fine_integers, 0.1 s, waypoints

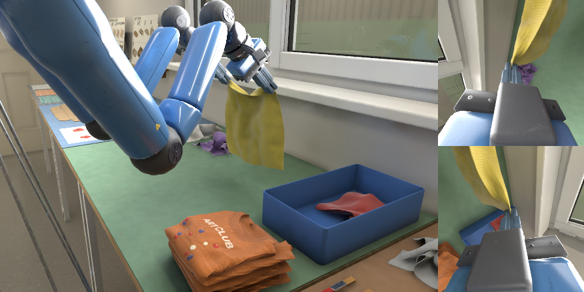R 619 -14 1072, 70 0 -71, 71 0 70, 3. L 618 190 1070, 69 0 -72, -72 0 -69, 3. Base. Camera 41 -688 1209, 51 80 -32, 84 -54 0
61906,-1434,107245,17645,17638,7173,306,61777,19030,107018,-17711,17689,-7107,254,0,0,0

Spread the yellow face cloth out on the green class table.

61798,-1603,107645,17581,17602,7223,574,61777,19030,107418,-17719,17674,-7120,22,-15,-35,0
